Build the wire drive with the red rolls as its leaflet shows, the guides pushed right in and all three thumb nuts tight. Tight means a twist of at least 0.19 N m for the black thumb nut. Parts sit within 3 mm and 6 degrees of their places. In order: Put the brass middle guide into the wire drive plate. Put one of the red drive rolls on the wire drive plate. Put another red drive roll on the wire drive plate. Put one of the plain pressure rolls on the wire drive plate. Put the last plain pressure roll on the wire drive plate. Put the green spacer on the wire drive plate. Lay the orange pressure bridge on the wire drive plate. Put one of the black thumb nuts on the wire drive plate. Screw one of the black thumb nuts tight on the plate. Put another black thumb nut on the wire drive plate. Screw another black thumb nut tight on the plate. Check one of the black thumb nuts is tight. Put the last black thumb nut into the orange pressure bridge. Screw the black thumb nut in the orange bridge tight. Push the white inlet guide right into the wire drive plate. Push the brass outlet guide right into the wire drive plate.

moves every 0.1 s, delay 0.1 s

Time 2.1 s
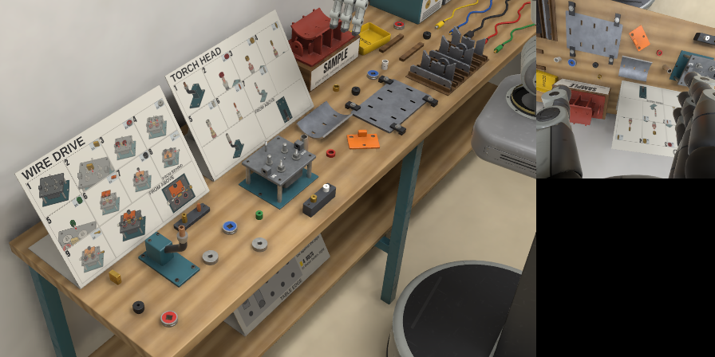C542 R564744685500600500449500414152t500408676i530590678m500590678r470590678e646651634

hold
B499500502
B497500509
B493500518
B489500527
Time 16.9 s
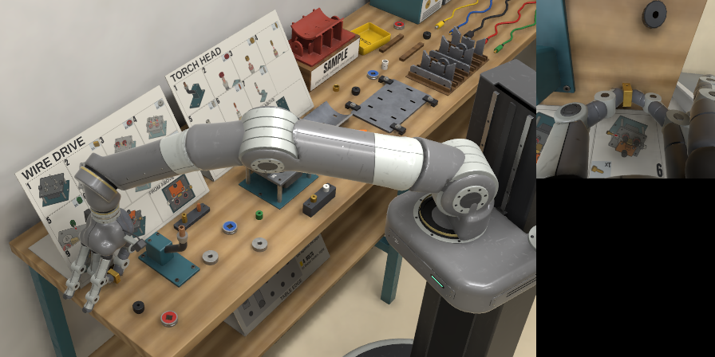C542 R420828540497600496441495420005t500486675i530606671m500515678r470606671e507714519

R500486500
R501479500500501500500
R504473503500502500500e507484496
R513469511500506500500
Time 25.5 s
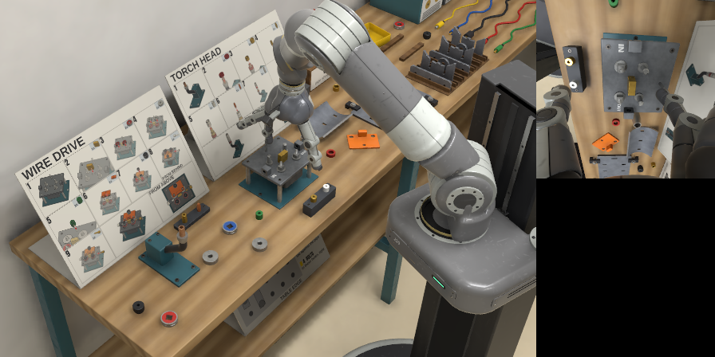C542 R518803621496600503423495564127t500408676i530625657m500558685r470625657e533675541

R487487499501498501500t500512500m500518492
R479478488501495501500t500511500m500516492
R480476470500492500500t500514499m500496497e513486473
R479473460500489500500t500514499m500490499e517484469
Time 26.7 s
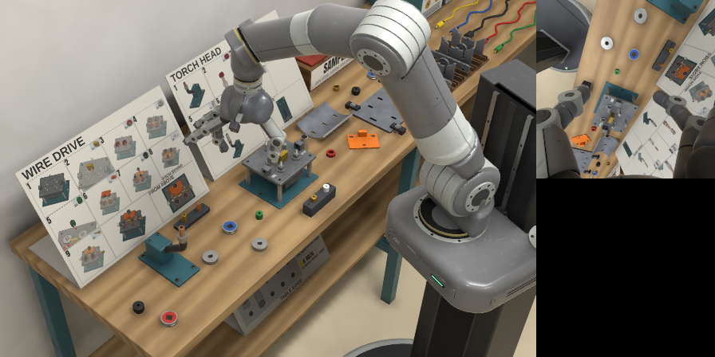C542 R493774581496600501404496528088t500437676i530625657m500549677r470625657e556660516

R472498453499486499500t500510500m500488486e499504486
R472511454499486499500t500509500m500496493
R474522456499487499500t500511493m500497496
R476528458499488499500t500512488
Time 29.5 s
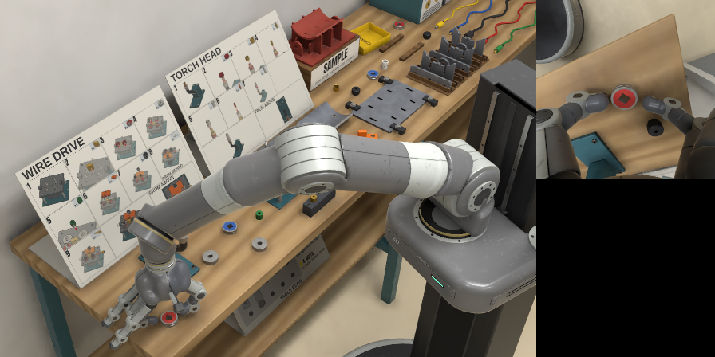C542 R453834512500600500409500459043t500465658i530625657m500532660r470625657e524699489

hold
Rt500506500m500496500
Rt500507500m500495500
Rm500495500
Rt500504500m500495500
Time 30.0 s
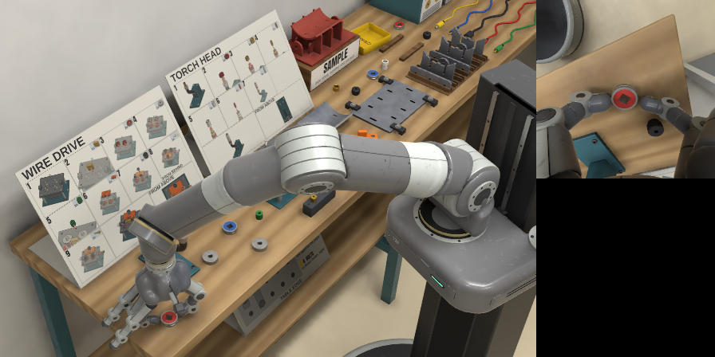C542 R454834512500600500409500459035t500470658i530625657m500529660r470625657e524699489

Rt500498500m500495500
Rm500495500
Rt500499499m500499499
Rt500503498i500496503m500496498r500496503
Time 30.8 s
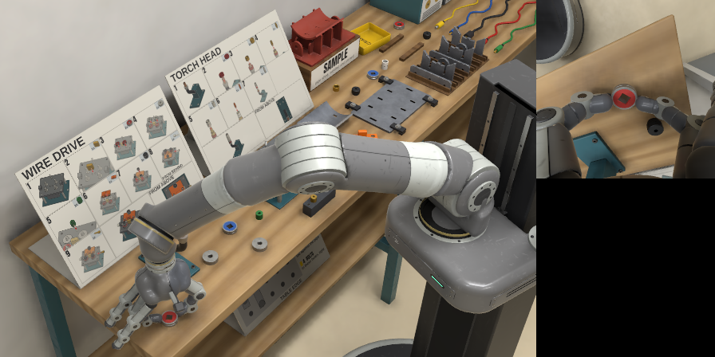C542 R454833512500600500409500459029t500471658i530618662m500523660r470618662e524699489

R500486500t500505499i500494504m500493498r500494504
R500483500t500505498i500493504m500492497r500494504
R500481500t500506498i500493505m500491497r500493505
R500476501i500493504m500490496r500493505
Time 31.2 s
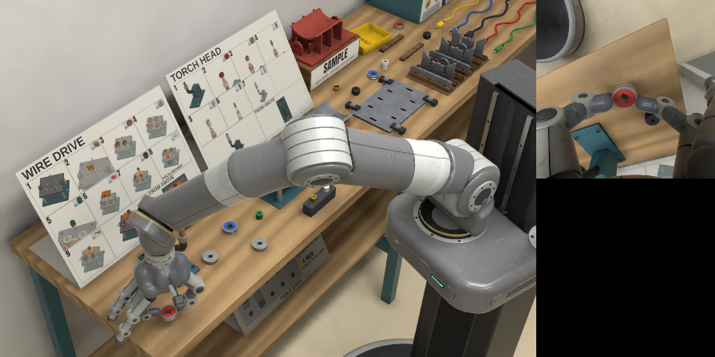C542 R454827512500600500409500459028t500472658i530610667m500523660r470611667e526695489

R502471502t500507497i500494504m500489495r500493504e512484500
R509464509500501500500t500508497i500494504m500488495e517478502
R518459515500503500500i500494503m500487494r500496502e522471506
R525459522500505499500t500509496i500494503r500494503e525469509
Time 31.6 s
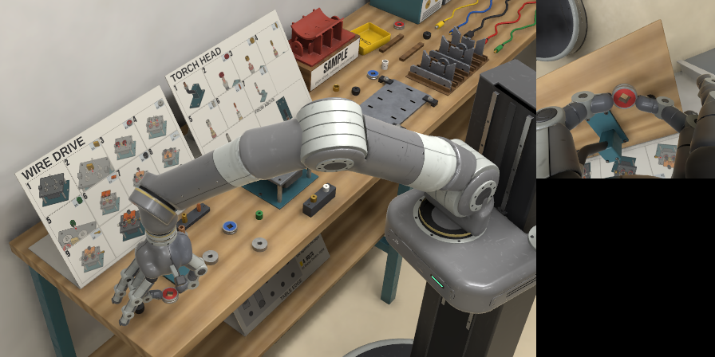C542 R456813515499600500408499461028t500472658i530603672m500523660r470603672e532687490

R529463526500506499500r500493503
R531466528500507499500i500496502r500494503
R533466528500507499500
R533467529500507499500
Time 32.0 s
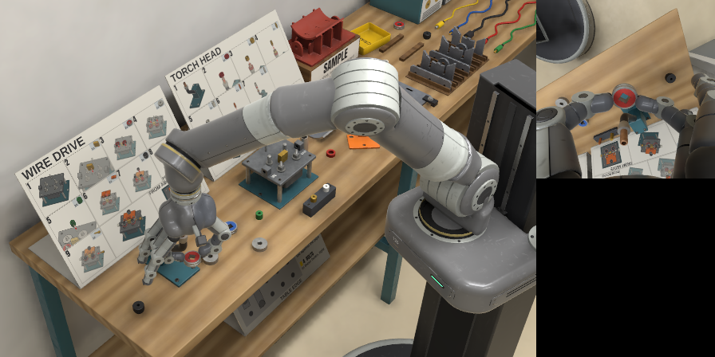C542 R469796526499600500405499469028t500472659i530598675m500523660r470597675e544673496

R532467529500506499500
R532467529501506499500e531478515
R533468529501507498500i500498501r500499500
R533470531500507498500
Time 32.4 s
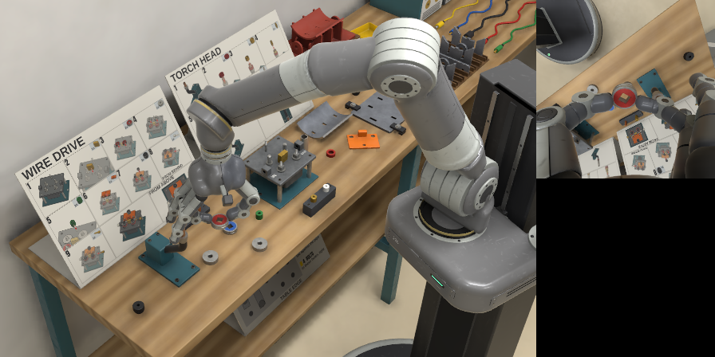C542 R483782539499600500402499479028t500472659i530596676m500523660r470596676e559661504

R532474536500507499500
R530484542501508499500
R527496545501508499500
R521509546501508498500
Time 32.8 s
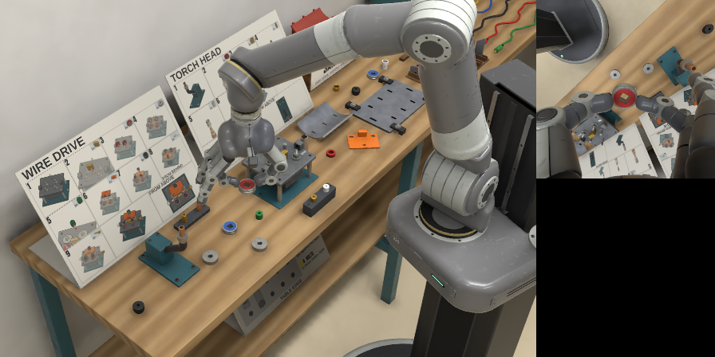C542 R497773556499600500401499490028t500472659i530595676m500523660r470595676e572653515

R517519547500507499500
R514524547500506499500e467511502
R513525547501507500500
R513525546501507500500
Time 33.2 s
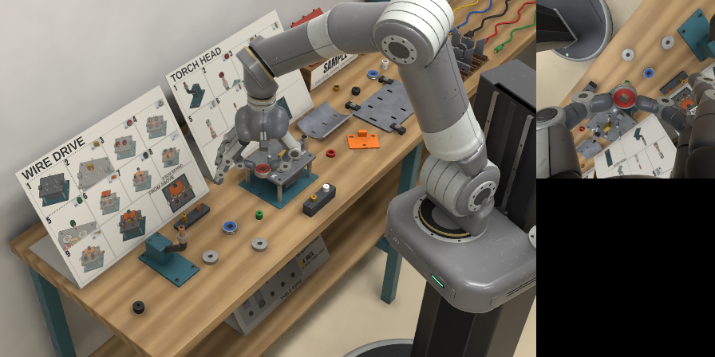C542 R504781577500600499400500501028t500472659i530595677m500523660r470595676e563656518

R514525547501507500500
R513525547501506501500
R512525546501506501500
R513524545501507500500
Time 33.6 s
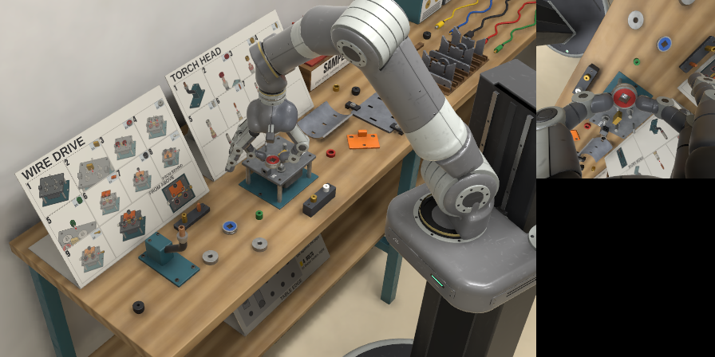C542 R510793597500600499401501511028t500472659i530595677m500523660r470595676e548663526

R512523542501506500500
R509524530501504501500e480518523
R505521518501502501500
R502512507501501501500
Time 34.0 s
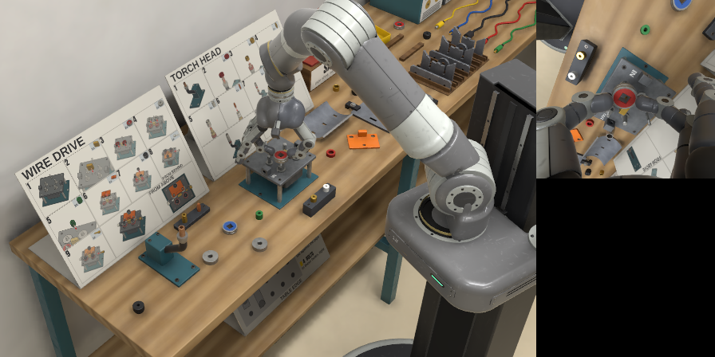C542 R514804613501600499402501519028t500472659i530595677m500523660r470595676e536672539

hold
hold
hold
R499500500
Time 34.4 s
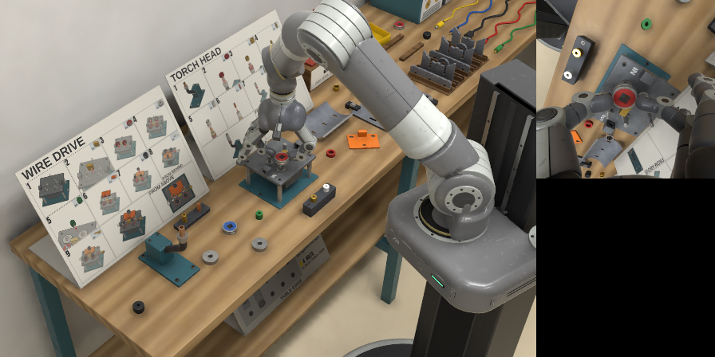C542 R514806614500600500402500519028t500472659i530595677m500523660r470595676e535673541

R499500500
R500502500
R500506499
R500510500
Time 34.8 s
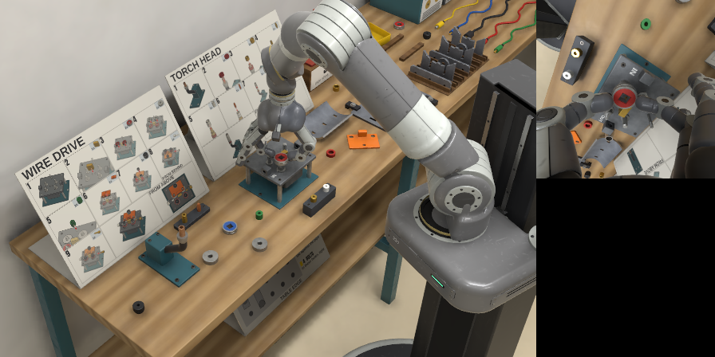C542 R514807614500600500402500519028t500472659i530595677m500523660r470595676e534674541

R500511500
R500510500
R500510500
R500508500
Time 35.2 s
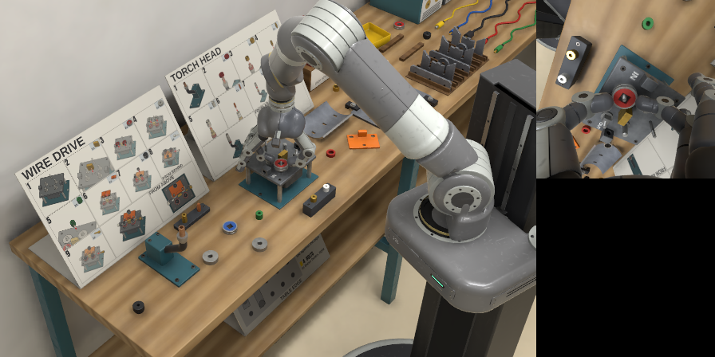C542 R514811614500600500402500519028t500472659i530595677m500523660r470595676e532676543

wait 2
Rt500504498m500493497
R500501500t500499500m500499500
Rt500498500m500501500
Rt500497500m500503500
Rt500496500m500505500
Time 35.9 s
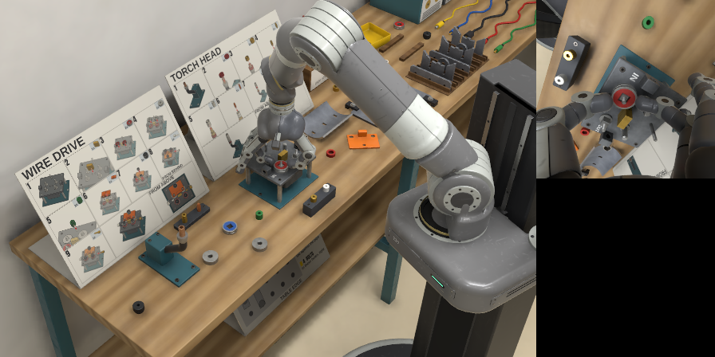C542 R514813614500600500402500519029t500471658i530595677m500523660r470595676e532677544

Rt500493500i500509496m500509500r500506497
Rt500495500i500517491r500515493
Rt500497500i500523486r500520488
Ri500519487r500520487
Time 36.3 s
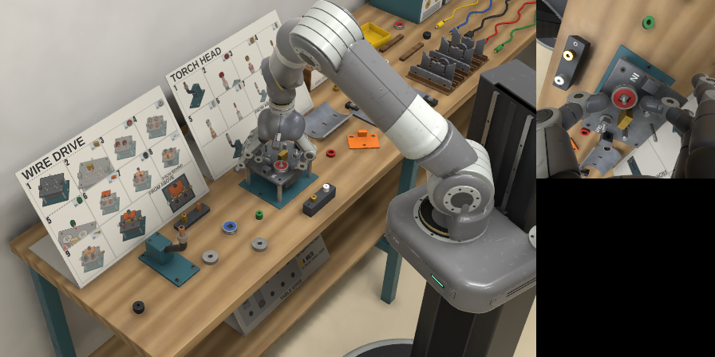C542 R514813614500600500402500519042t500466658i530602673m500531660r470601673e531677544

Rr500514490
Ri500507494r500510492
R500499499t500501500i500504496
R500493499i500503497r500503497
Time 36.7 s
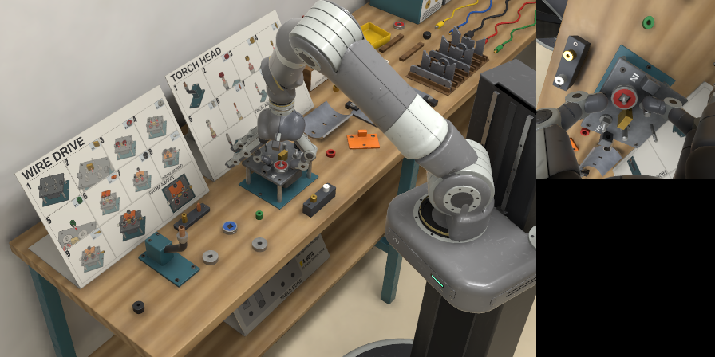C542 R514813614500600500402500519045t500465658i530621660m500533660r470622659e531677544

R500484500i500504496
R500475501i500503497
R500467500r500504496
R500467500
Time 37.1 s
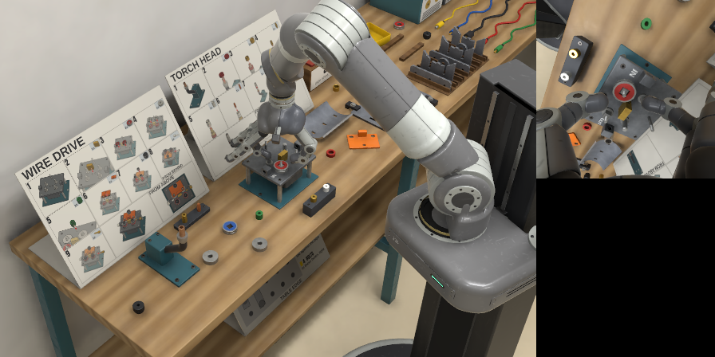C542 R514806614500600500402500519044t500465658i530620661m500533660r470622660e535673541

R500472500i500503497e510491490
R500481500i500503497
R500492500i500503497
Ri500507494
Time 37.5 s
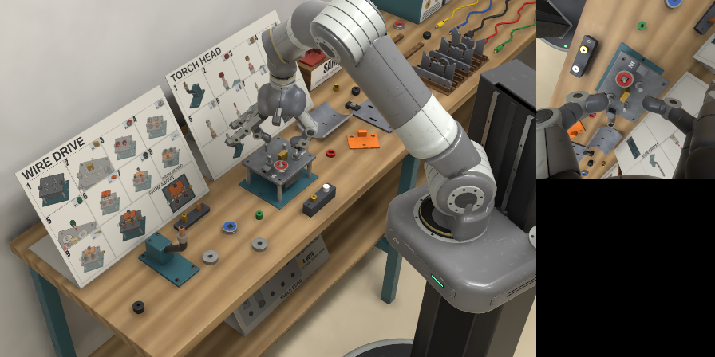C542 R514794614499600500402499519044t500465658i530618663m500533660r470622659e540668537

hold
hold
Ri500503497 B496500505
B485500517
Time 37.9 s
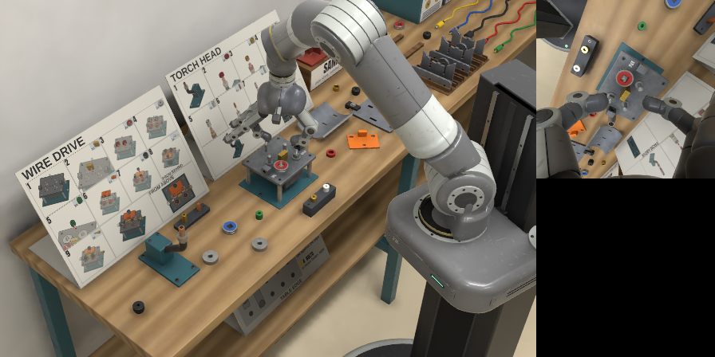C542 R514794614500600500402500519044t500465658i530624658m500533660r470622659e540668537

B470499533
B456498547
R502499500 B448497556
B446497558
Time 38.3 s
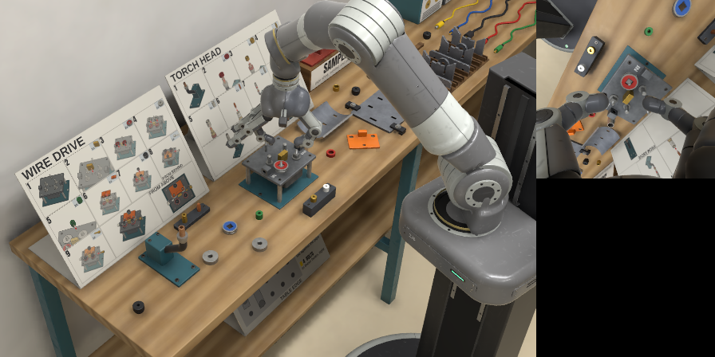C542 R517794612500600500400500510044t500465658i530624657m500533660r470622659e550668538

B450498553
B459498543
B472499531
B487500513
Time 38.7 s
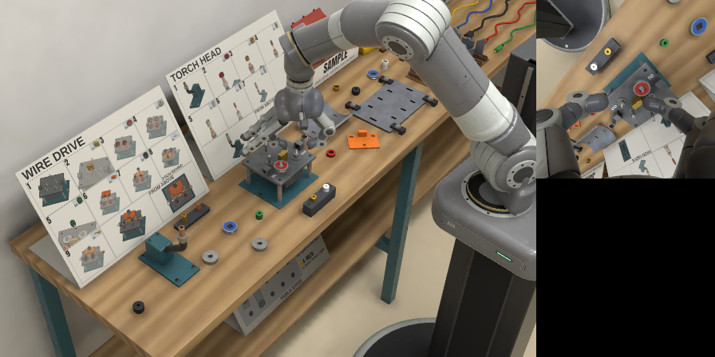C542 R524794609500600500400500494044t500465658i530625657m500533660r470622659e569668541

R498501500 B494500502
B491500500
B484500500
B476500500
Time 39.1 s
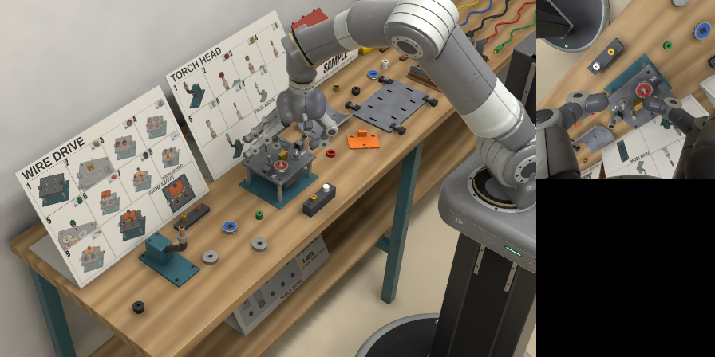C542 R526794609500600500400500491044t500465658i530625657m500533660r470622659e572669543

B469500500
B463500500
B457500500
B451500500
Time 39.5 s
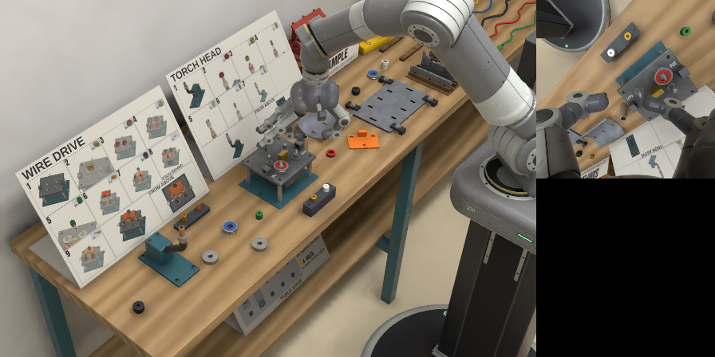C542 R535794619500600500400500491044t500465658i530625657m500533660r470622659e581668553

B446500500
B442500501
B438500501
B435500500
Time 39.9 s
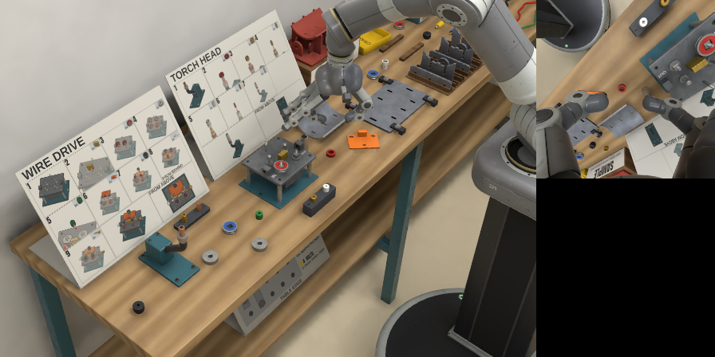C542 R550794637500600500400500491044t500465658i530625657m500533660r470622659e597668570

B432500500
B430500501
B429500501
B429500500
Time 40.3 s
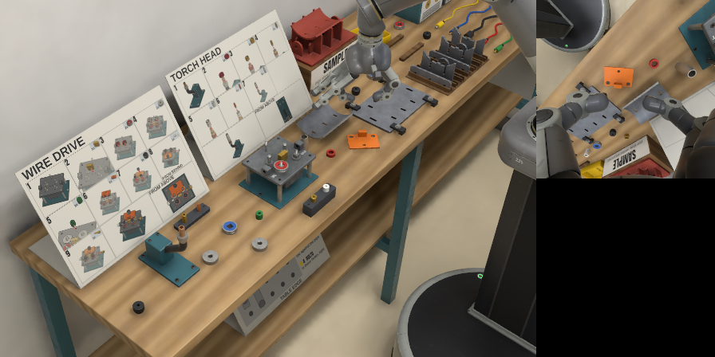C542 R570794659500600500400500491044t500465658i530625657m500533660r470622659e616668593

B430500500
B432500501
B434500501
B436500500
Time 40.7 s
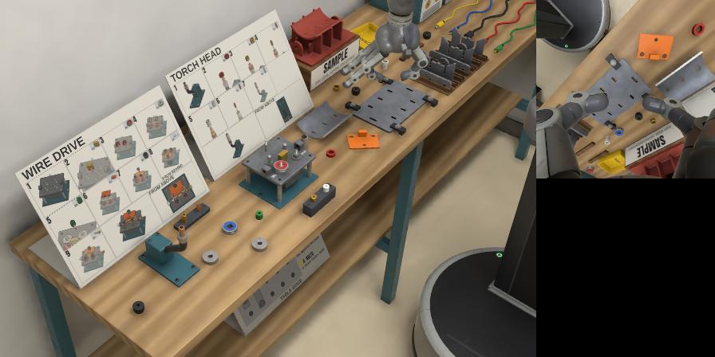C542 R590794683500600500400500491044t500465658i530625657m500533660r470622659e637668616

B439500500
B443500500
B449500500
B455500500
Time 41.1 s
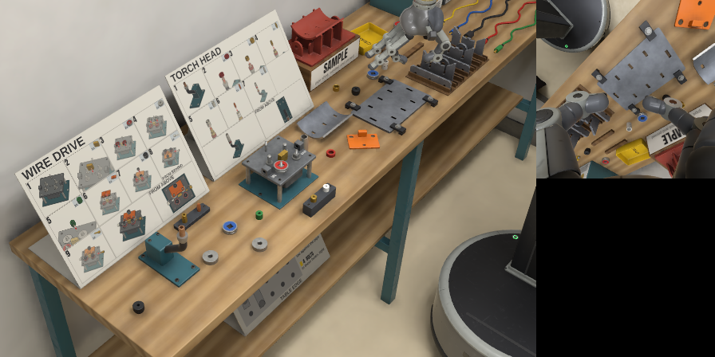C542 R608794703500600500400500491044t500465658i530625657m500533660r470622659e655668636

R500500499 B460500501
B466500501
B473500500
B480500500
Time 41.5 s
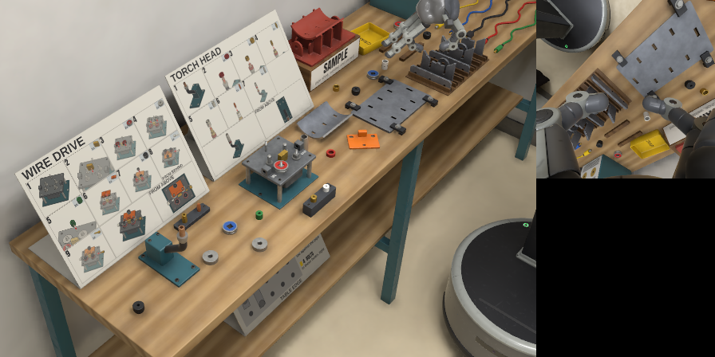C542 R620794717500600500400500491044t500465658i530625657m500533660r470622659e667668650

B487500500
B494500500
hold
hold
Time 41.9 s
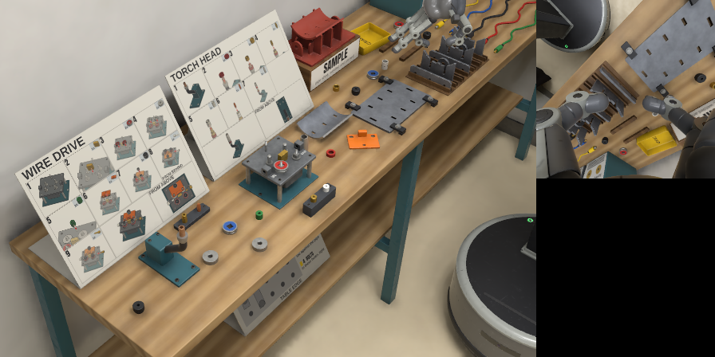C542 R625794721500600500400500491044t500465658i530625657m500533660r470622659e671668655

hold
hold
R499497509500501500500
R498496521501503500500
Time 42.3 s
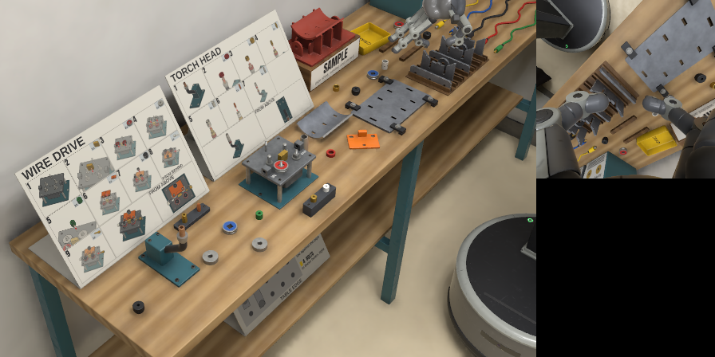C542 R624794721500600500400500491044t500465658i530625657m500533660r470622659e671668655

R496503535502505500500
R495512546502507500500
R494517553502507500500
R493518555502508501500
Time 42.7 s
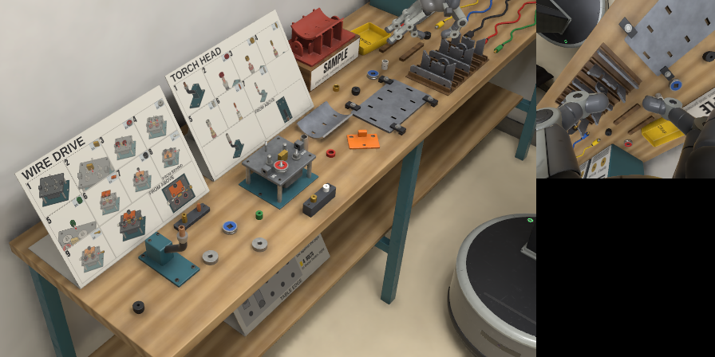C542 R623795735500600502400501498044t500465658i530625657m500533660r470622659e664674661

R494517556503508501500
R494517556503508501500e478532532
R494518555503508501500
R494518555503507500500
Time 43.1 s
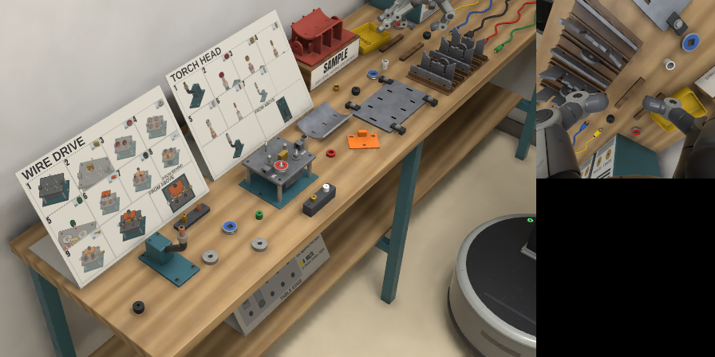C542 R620803760501600505401501510044t500465658i530625657m500533660r470622659e653687677

R494517556504507500500
R493517556504508501500
R493518556503508501500
R494518556503508501500
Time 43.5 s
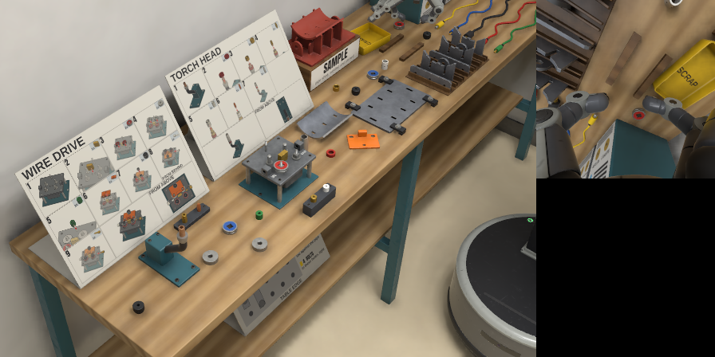C542 R617811785503600508402501522044t500465658i530625657m500533660r470622659e647703694

R494517554504507500500
R494516549504506500500
R495518536503505501500
R497519523502503501500
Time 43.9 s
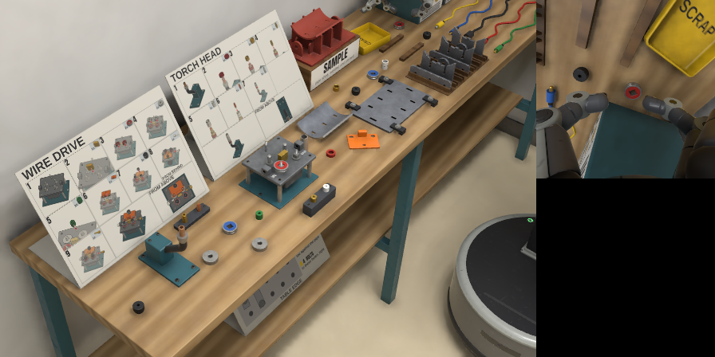C542 R614819808506599511406502533044t500465658i530625657m500533660r470622659e648723713

R498511510
R498503502
hold
hold
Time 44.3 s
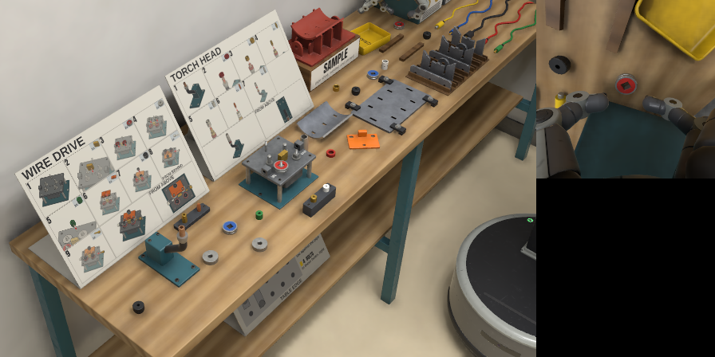C542 R613825814506599512407501536044t500465658i530625657m500533660r470622659e651730719

hold
hold
R500511500
R500521501500499500500
